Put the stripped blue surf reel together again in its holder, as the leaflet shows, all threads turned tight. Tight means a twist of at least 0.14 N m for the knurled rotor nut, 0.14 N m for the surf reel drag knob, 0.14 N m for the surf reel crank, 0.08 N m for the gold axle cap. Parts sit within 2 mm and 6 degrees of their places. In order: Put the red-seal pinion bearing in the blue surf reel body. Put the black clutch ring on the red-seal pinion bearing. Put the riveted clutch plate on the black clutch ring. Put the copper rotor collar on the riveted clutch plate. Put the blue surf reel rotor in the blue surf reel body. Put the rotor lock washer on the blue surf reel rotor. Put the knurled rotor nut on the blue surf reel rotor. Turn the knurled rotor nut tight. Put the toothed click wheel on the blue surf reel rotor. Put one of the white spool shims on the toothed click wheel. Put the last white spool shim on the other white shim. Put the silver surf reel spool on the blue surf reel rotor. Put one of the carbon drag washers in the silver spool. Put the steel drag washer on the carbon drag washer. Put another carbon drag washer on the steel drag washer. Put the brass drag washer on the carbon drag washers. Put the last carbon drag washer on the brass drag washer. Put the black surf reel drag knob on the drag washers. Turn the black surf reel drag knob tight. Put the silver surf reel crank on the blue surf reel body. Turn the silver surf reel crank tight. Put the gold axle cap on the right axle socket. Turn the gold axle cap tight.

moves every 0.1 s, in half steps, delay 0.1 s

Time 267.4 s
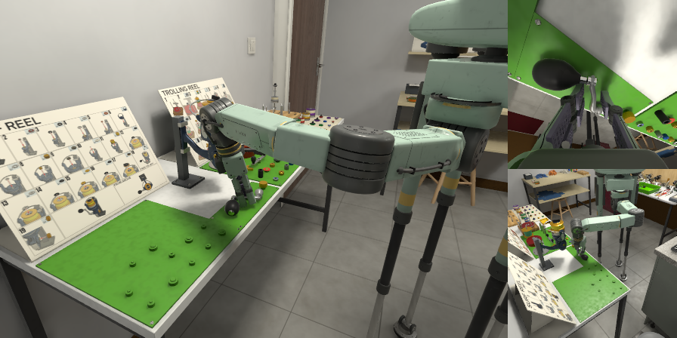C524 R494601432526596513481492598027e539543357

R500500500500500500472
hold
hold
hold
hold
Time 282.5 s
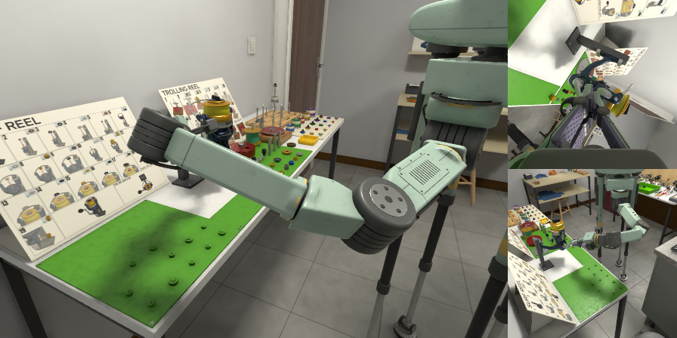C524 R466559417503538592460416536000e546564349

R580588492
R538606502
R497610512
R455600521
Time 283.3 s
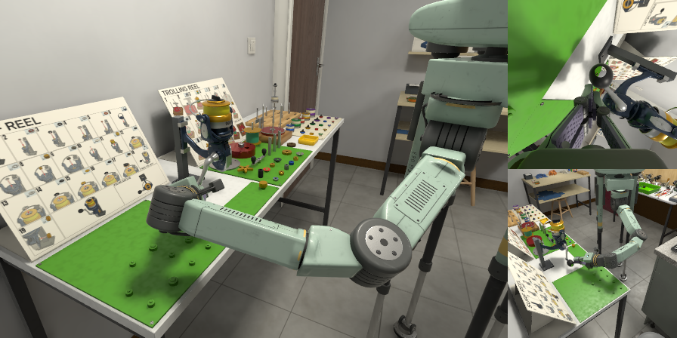C524 R461592421505537593460415535000e550583350

R404456516
R421428510
R443408504
R472396496
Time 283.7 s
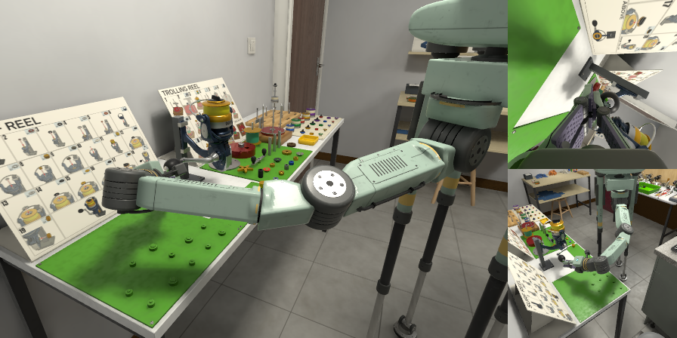C524 R443582424505537593460416536000e532568370

R505402491
R520422486
R524452489
R515476495
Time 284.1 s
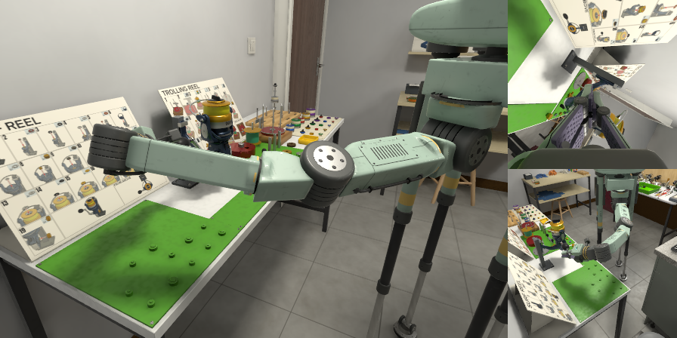C524 R444564422504538593460416536000e530556372

R506492499
hold
hold
R506496499
R512492497
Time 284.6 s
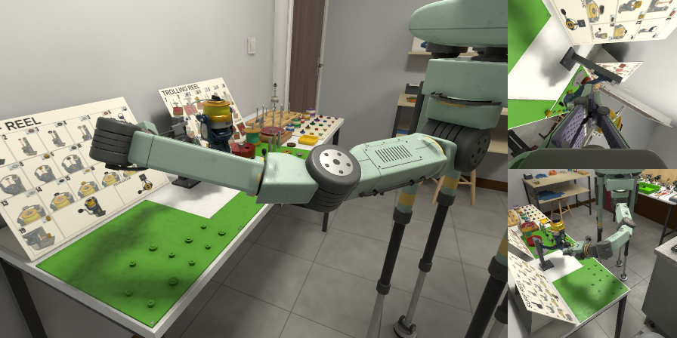C524 R445562422504537593460416536000e532557368

R518488496
R520486495
R519488498e515498475
R517488499e513500481
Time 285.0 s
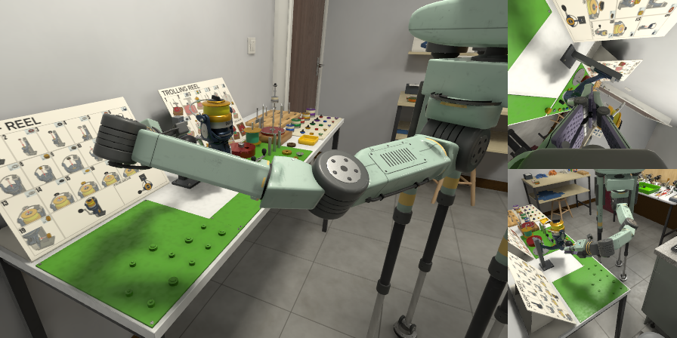C524 R448560421503538593460416536000e534558364

R512490501e507500490
hold
hold
hold
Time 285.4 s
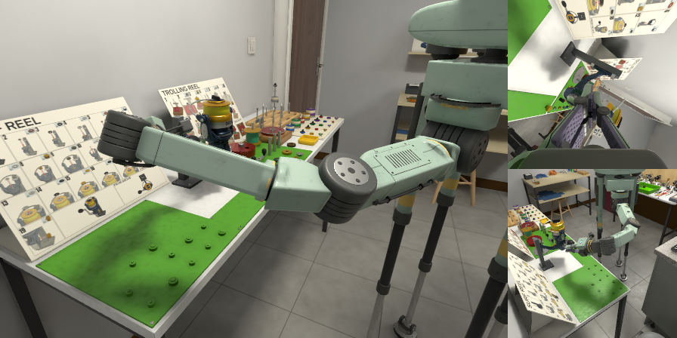C524 R450559420503538593460416536000e536558361

R505496502
R507496501
hold
hold
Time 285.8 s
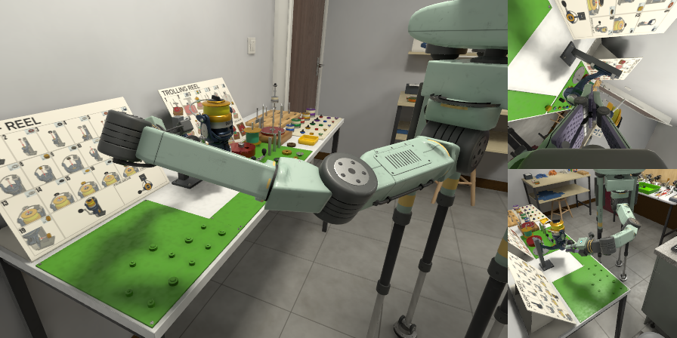C524 R450559420503538593460415536000e536558361

R496502506
R485504507502502499534
R482494504
R482478495
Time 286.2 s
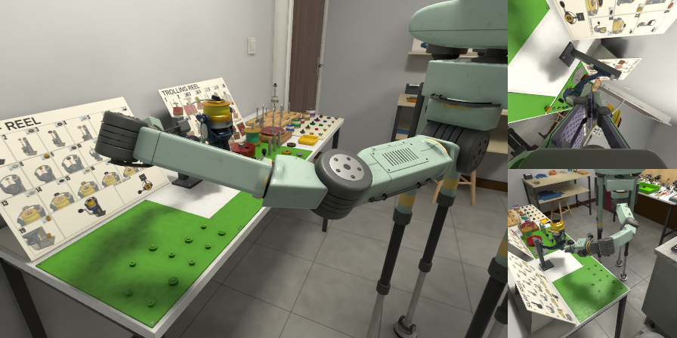C524 R448559421504537593460415535002e535557363

R491454486498498501500
R502440481494496501500
R524450476486492504500
R545470477479486507500
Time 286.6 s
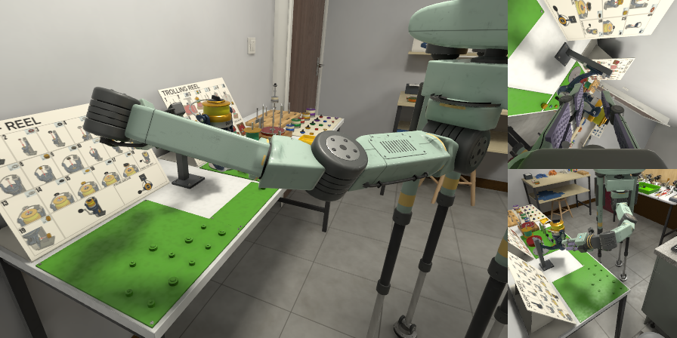C524 R447550418502540592460416537034e533550367

R564492477473480508500
R577506480468478508500
R587514479463478510500
R600516478458476513500
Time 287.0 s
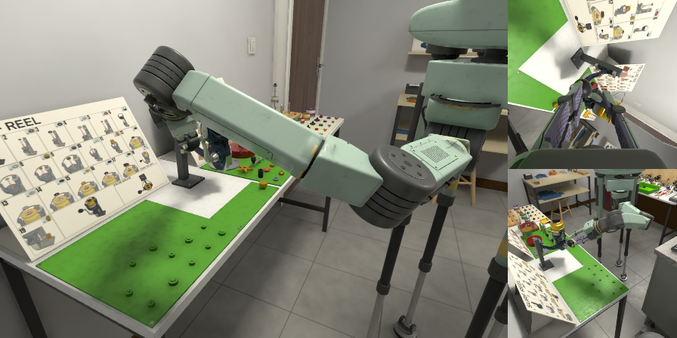C524 R462548413486558580459423549034e548549346

R608524485455478517500
R605532504453490522500
R594542527454506525500
R582554553454522530500
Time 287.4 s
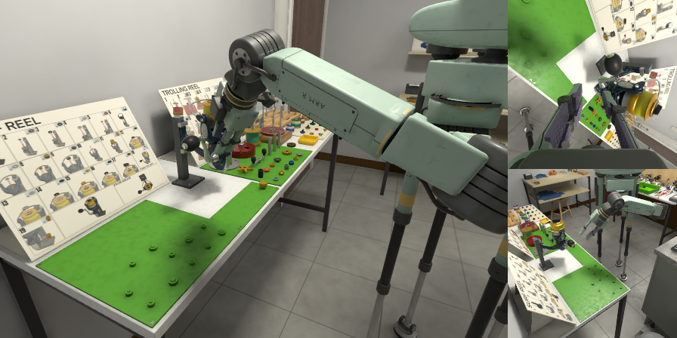C524 R484554412467577554463437568034e571540330

R568560570457536531500e508466503
R561560580459544530500
R556560582461544529500
R557562586459546530500
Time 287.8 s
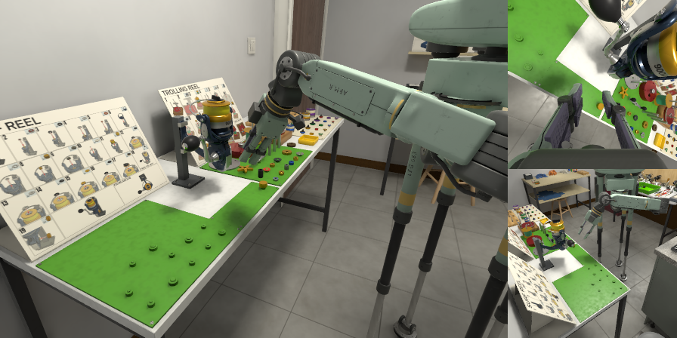C524 R498567427459583538497457590034e575532330

R556560582461544529500
R553562581462544527500
R542564571467538524500e427498551
R525568554477528517500e426530545
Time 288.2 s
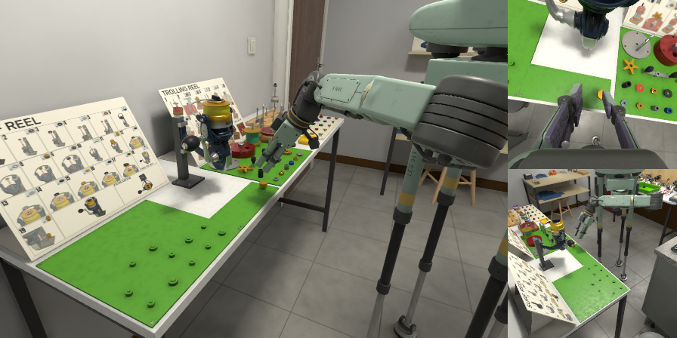C524 R510580445452583528534489593034e564523339

R510564535487516510500e445528534
R500546520494508505500
R497526508
R496512502
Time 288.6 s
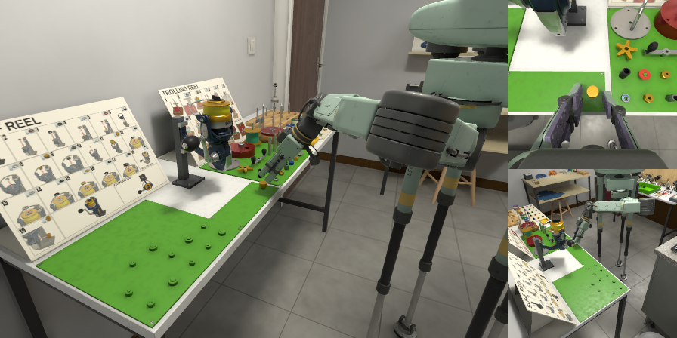C524 R512592452448582525545500589034e552528347

R498508501
hold
hold
R499500498
hold
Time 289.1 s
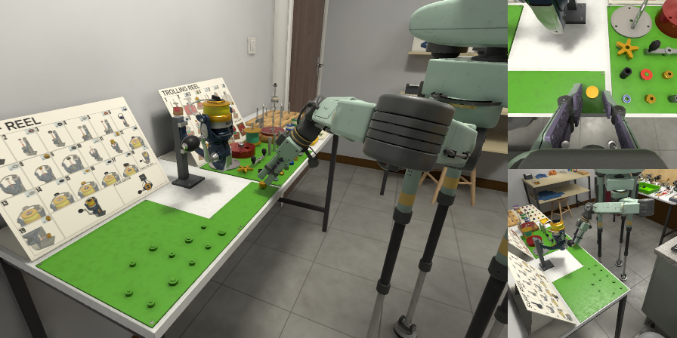C524 R511594452449582526545500590034e551529347

hold
R496508502
R491514504
R487522506
